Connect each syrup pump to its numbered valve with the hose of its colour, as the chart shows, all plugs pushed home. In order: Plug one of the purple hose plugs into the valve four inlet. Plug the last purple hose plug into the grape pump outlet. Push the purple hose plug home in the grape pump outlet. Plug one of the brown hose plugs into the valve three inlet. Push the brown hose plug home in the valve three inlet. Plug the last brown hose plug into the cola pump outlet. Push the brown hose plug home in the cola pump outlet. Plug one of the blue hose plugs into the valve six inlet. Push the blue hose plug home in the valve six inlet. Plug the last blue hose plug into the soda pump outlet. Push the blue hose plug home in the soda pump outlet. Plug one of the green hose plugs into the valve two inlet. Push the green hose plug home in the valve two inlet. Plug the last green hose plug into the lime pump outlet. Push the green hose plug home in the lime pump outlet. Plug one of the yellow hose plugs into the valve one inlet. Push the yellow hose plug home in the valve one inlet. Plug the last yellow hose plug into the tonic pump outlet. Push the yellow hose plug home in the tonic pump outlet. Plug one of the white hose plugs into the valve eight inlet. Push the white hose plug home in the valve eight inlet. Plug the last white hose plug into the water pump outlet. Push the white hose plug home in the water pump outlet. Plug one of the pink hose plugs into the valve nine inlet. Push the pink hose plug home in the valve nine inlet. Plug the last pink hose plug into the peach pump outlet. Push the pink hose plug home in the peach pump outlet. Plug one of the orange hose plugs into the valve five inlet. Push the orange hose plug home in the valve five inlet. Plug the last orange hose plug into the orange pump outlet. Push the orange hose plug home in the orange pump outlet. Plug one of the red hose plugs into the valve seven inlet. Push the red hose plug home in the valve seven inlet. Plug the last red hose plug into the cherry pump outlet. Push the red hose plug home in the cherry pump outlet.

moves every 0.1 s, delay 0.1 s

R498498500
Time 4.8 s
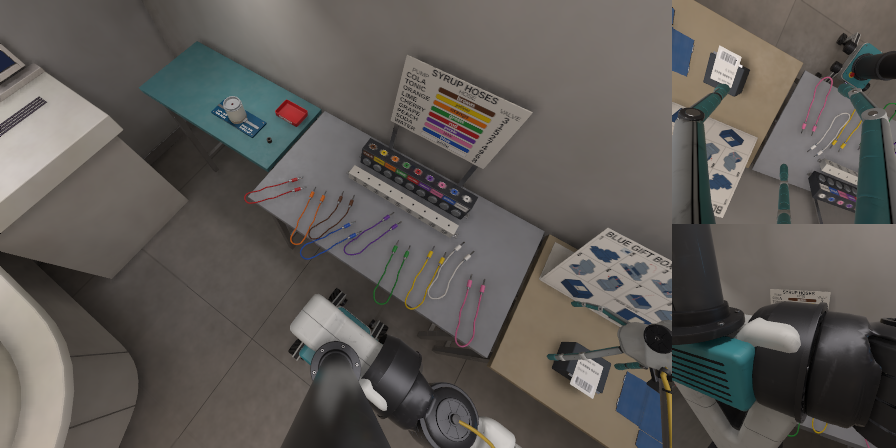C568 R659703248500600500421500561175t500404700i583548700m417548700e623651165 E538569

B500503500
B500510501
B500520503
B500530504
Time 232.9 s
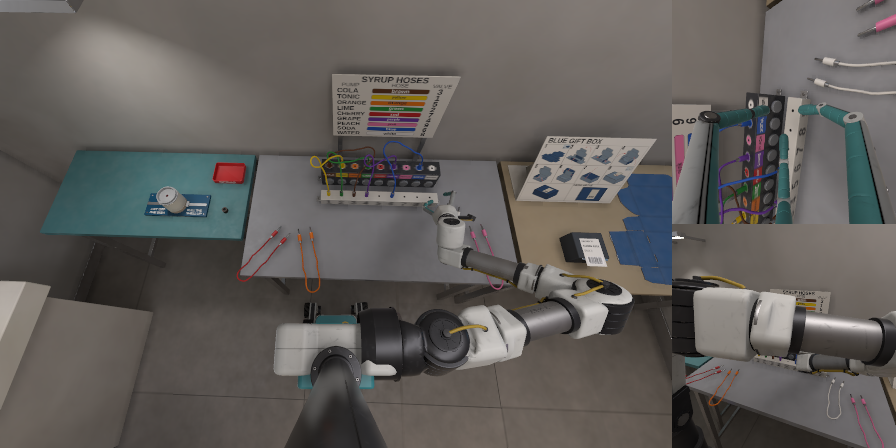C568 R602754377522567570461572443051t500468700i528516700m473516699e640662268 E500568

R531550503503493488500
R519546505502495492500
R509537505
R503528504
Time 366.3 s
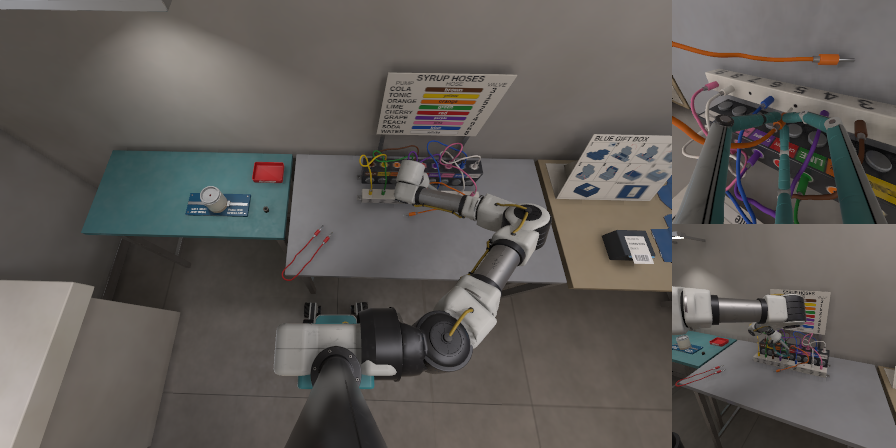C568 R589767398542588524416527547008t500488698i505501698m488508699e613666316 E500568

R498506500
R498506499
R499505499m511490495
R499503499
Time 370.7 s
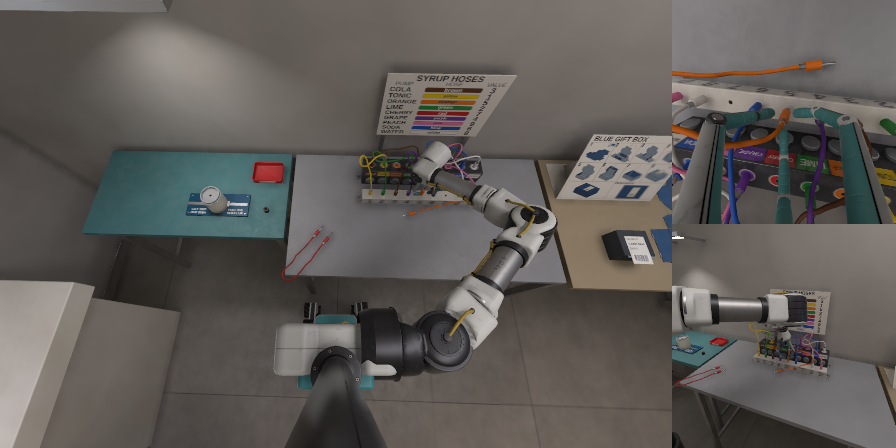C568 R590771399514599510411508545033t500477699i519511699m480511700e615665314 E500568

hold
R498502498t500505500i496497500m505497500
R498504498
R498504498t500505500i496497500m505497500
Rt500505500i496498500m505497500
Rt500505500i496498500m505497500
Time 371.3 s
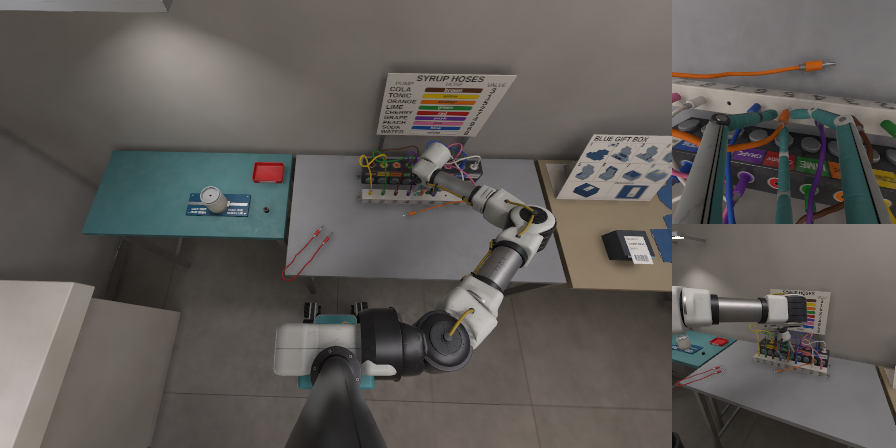C568 R590772399514599510411508545022t500482699i515509699m485508700e615666314 E500568

Rt500505500i496498500m505497500
Rt500499500i496498500m505497500
R498500499t500502499i499499499m502499499
R498503499t500514495i485491494m516491493
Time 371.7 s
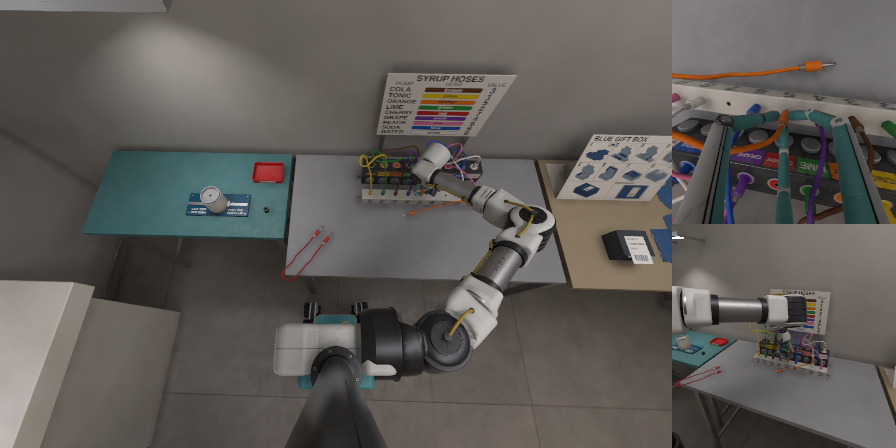C568 R590772399514598510411508545014t500486700i512507700m490506700e615666314 E500568

R498507498t500527489i471484485m529484484
R498510498t500533485i461478478m539478477
R498513498
R498516498
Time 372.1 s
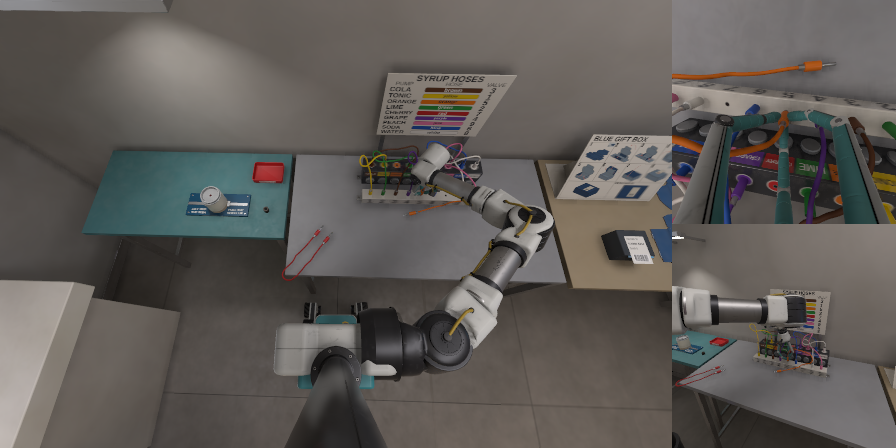C568 R590773400514598510411508545009t500489698i510506698m491504698e615666315 E500568

R498518498t500530487i464476480m540481478
R498517498i465476480m540481478
hold
Rt500530487i471474481m544486477
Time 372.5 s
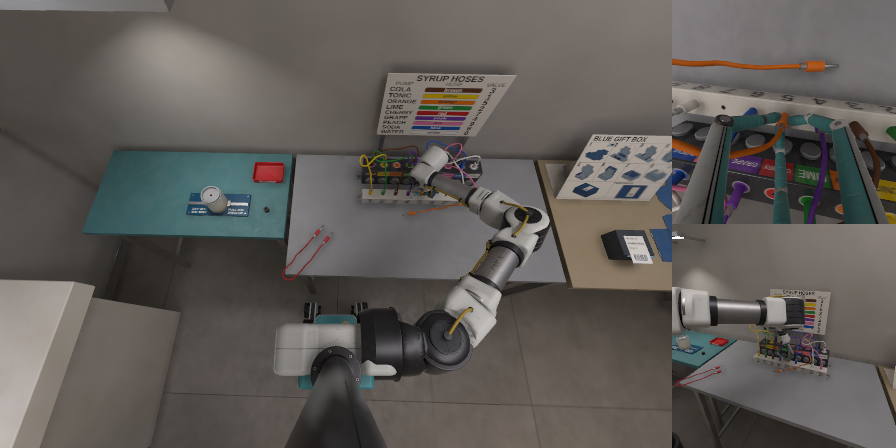C568 R590777400514598510411508546009t500490698i503509697m488499699e614668316 E500568

Ri470475481m543485478
hold
hold
hold
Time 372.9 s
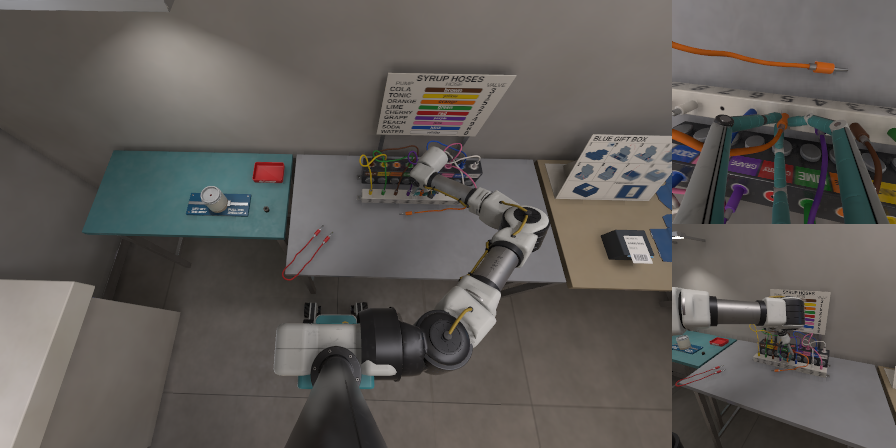C568 R590777400515598510411508545009t500490697i503510697m487498698e614668316 E500568

hold
hold
hold
hold
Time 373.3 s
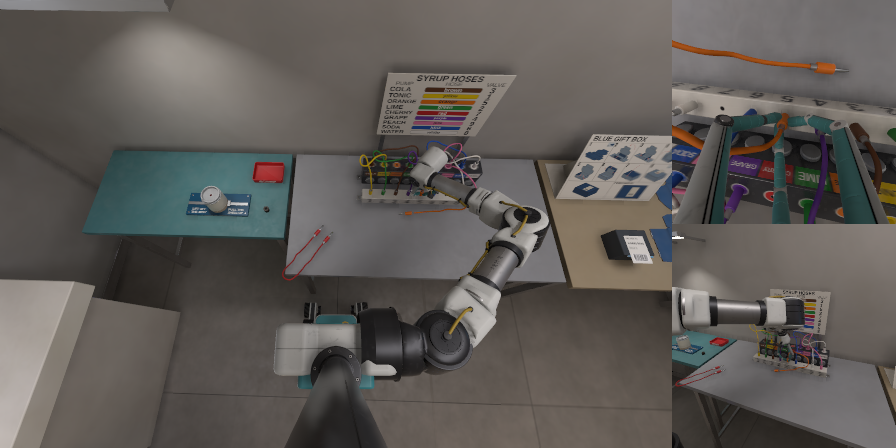C568 R590777400515598510411508545009t500490697i502510697m487498698e614668316 E500568

hold
hold
R499503500t500521492i478481488m531489486
R499499500t500506498i494494497m510497497
R499498500t500499500i501500500m500501500
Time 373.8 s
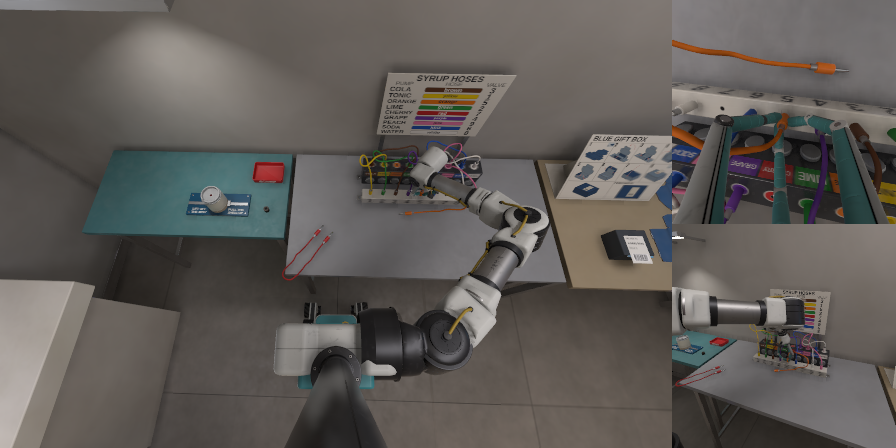C568 R590777400514598510411509545010t500490697i503510697m487498699e614668316 E500568

R499497500t500499500i501501500m499501500
R499494500t500499500i501501500m499501500
R499491499t500499500i502501500m499501500e501494501
R498484498t500494500i508502500m494506500
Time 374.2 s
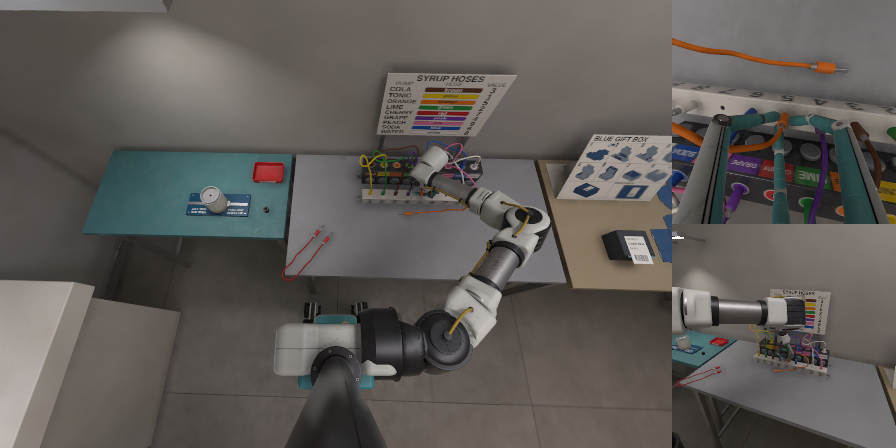C568 R590776399514599510411508545015t500487698i505512697m485499699e614668315 E500568

R496478497t500485501i515503501m490511500
R495468496t500481501i518505502m488514500
R493461494t500489501i514503502m492510500
R491450492500502504500m497506500
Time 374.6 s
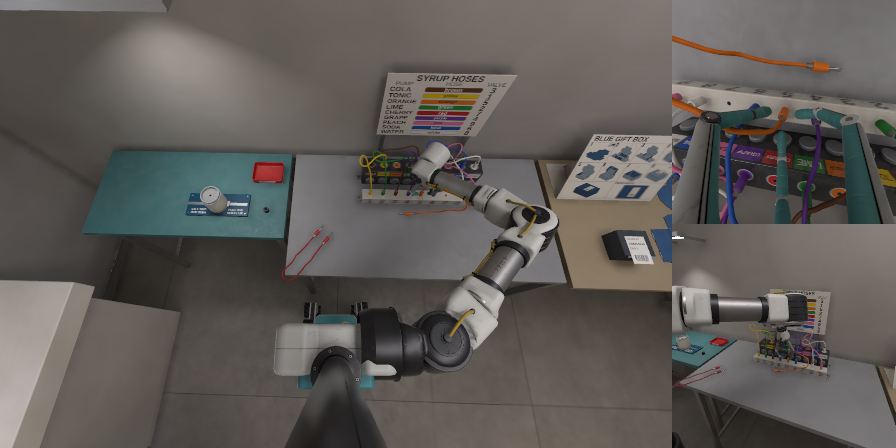C568 R589769398514598510411508545045t500469699i522516699m474512699e616664314 E500568

R488444489501504509500
R486444485502509519500e525479471
R485453480502514527500i501500500
R488480476501517533500
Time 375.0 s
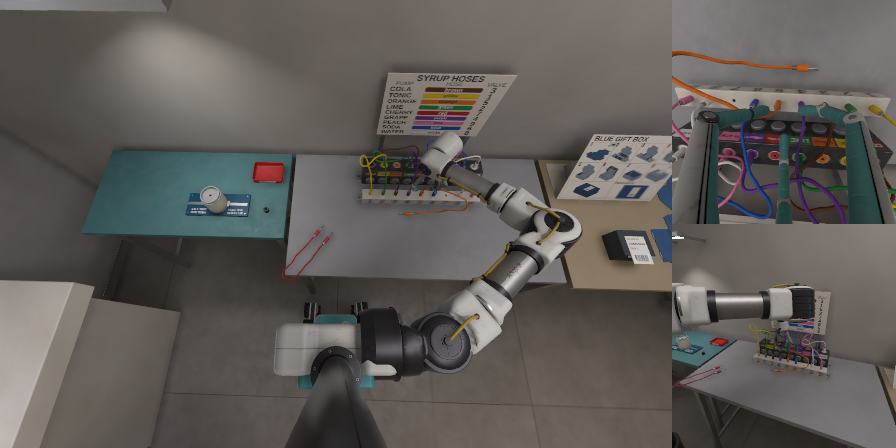C568 R584749394498599512416492553050t500468699i527516699m473516699e624656304 E500568

R492509474500518536500
R497533475498518537500
R501543477496517537500
R502547479495516535500
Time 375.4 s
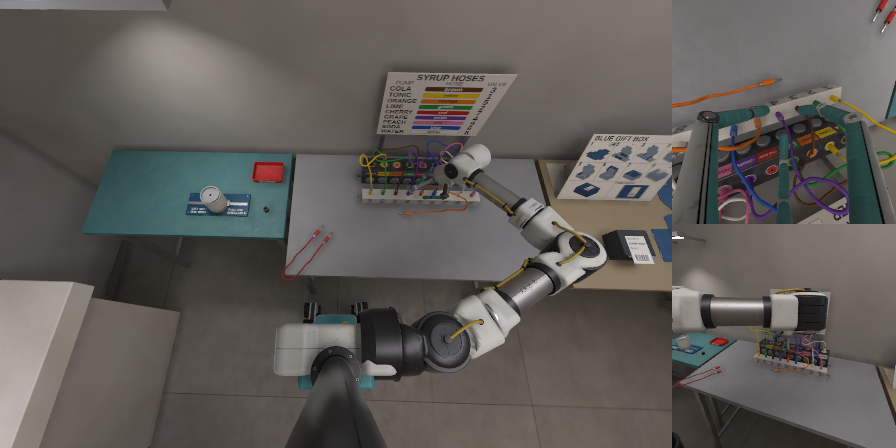C568 R579754387465593514434466567051t500468699i527516699m473516699e630659294 E500568

R502547480494514532500
R500544482496510524500
R499539484497507516500e495521502
R497531486
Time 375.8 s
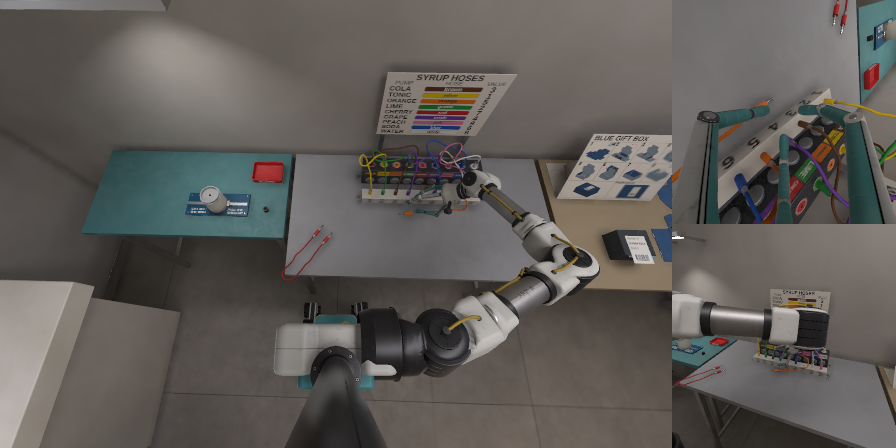C568 R578768381438577516459452577051t500468699i527516699m473516699e631667289 E500568

R497523489
R497514492
R499507495500500500500
hold
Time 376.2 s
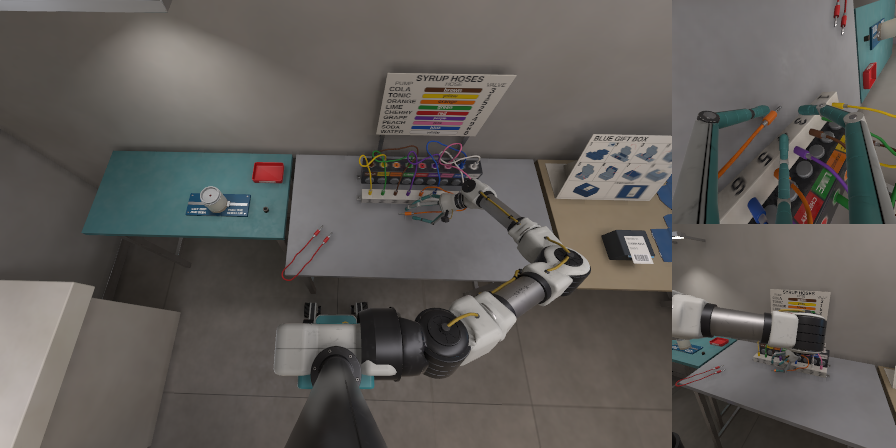C568 R577777378435574516463451579051t500468699i527516699m473516699e631671289 E500568

hold
hold
hold
hold
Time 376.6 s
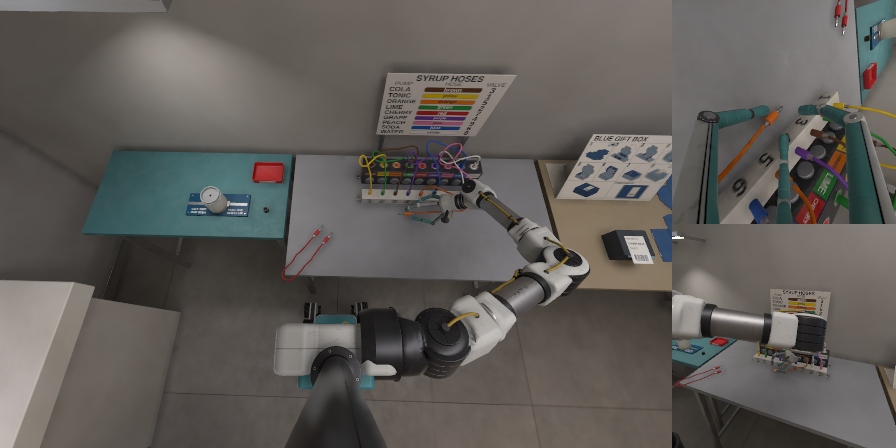C568 R577777378435574516463451579051t500468699i527516699m473516699e630672289 E500568

R498500499
R497508500500500502500t500504500i496497500m504498500
R497518502500500504500
R498524503t500504500i496497500
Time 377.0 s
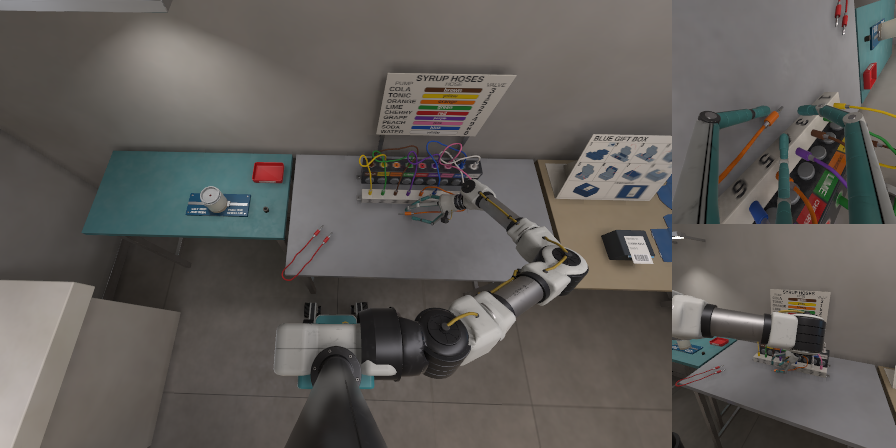C568 R577779378434573516464450579046t500471699i525514699m475515699e630672290 E500568

R500523504t500504500i496498500m503498500
R501518502500500501500t500504500i496498500m503498500
R501512501t500504500i496498500m503498500
R501506500t500504500i496498500m503498500
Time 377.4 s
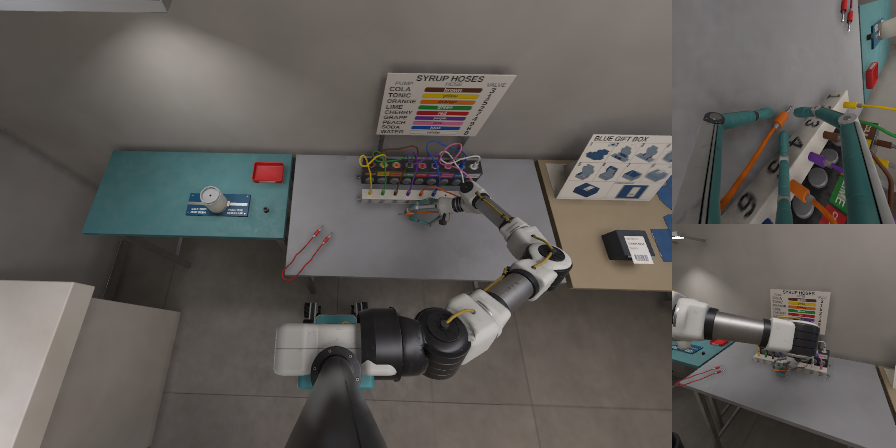C568 R577787380432571516465449579034t500476699i520511699m479512699e626679294 E500568

R501503500t500504500i496498500m503498500
R500502499t500504500i496498500m503498500
Rt500503500i496498500m503498500
Rt500503501i496498500m503498501
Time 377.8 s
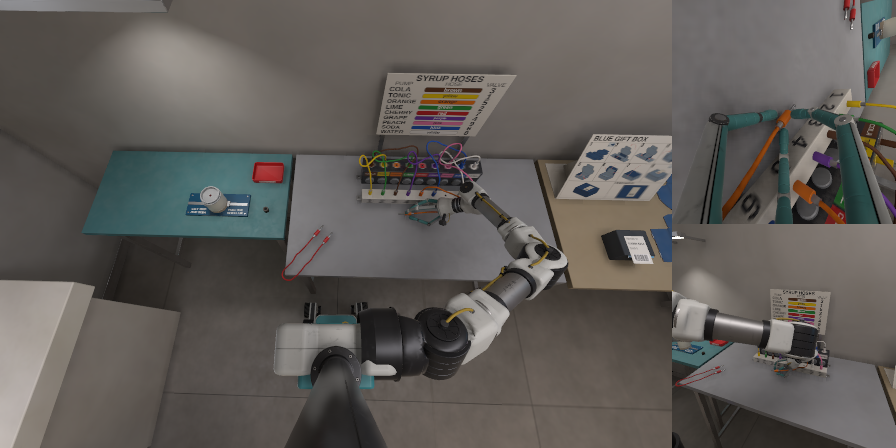C568 R578788380432571516465449579024t500483699i515509699m482510699e626680294 E500568

R499500499t500503501i496498500m503498500
Rt500503501i496498500m504498500
Rt500504500i501500500m505498500
Rt500501500i499499500m501500500
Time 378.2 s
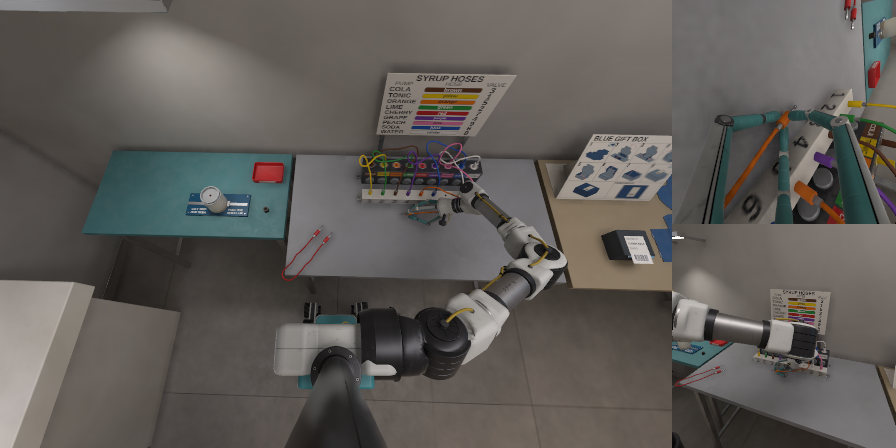C568 R578788380432571516465449579016t500488700i512507700m486508700e626680294 E500568

Rt500505498i492495497m506496497
Rt500509496i485491494m511492494
Rm512492495
Ri487493495
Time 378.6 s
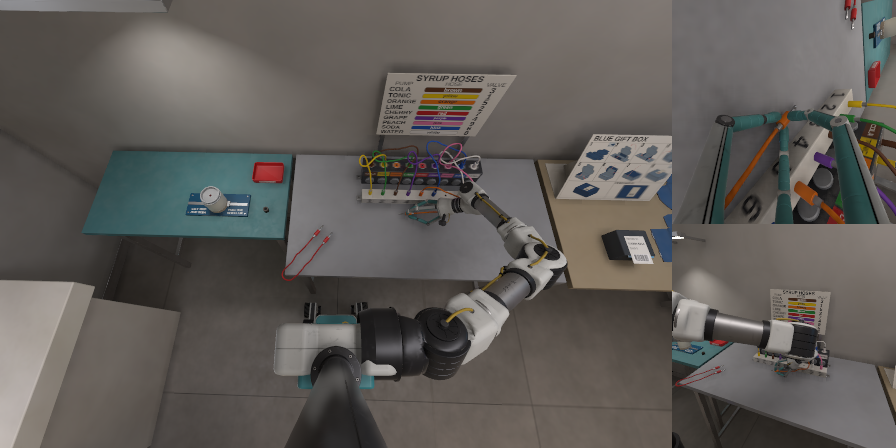C568 R578788380432571516465449579013t500489699i510506699m487507699e626680294 E500568

R499498499
R498496499
R498493499
R497487500
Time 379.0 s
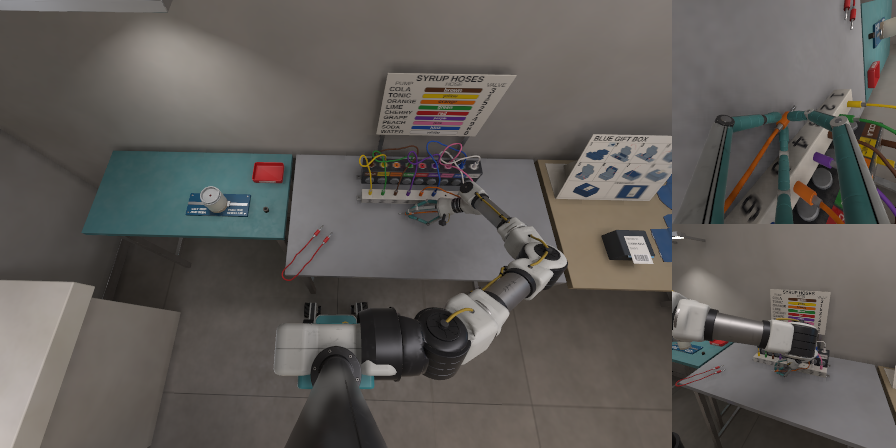C568 R578788380432571516465449579012t500489698i510506699m487507699e626680294 E500568

R496481501e504490498
R495471503501500498500e507483496
R495462504502500496500e510478493
R492450505504499493500e513471488
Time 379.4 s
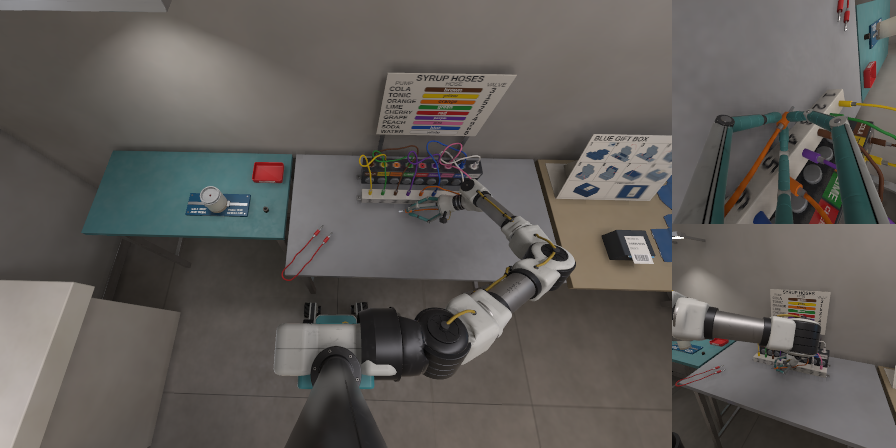C568 R577781381433572516465449579012t500489698i509506699m487507699e627677293 E500568

R490441503505498489500
R486432502506497485500
R484428500507497482500
R483425500507496480500
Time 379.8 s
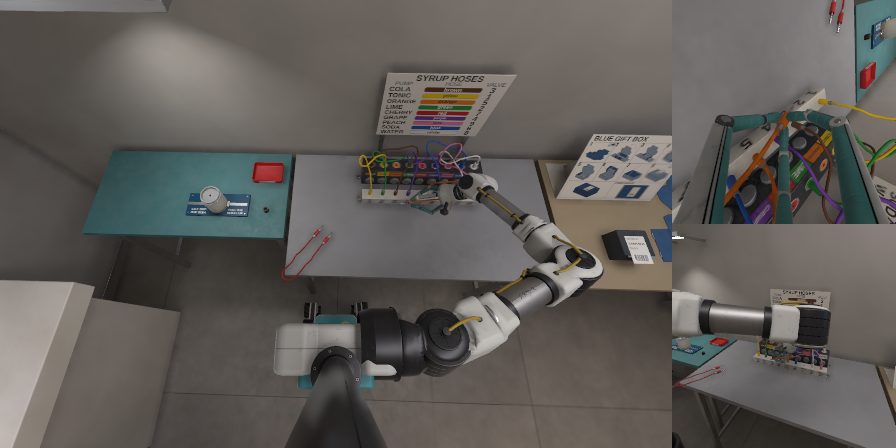C568 R574763382442579519456450575012t500489698i509506699m487507699e632666288 E500568

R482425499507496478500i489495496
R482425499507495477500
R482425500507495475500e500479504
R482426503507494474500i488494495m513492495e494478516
